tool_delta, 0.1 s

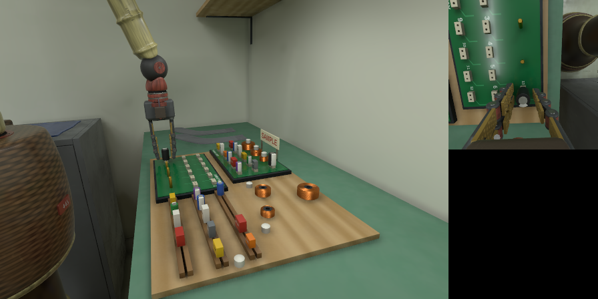R -214 264 795, 1 100 0, -96 1 -28, 38. Camera 325, -1 31 95, 100 4 0

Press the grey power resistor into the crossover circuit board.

R500501499
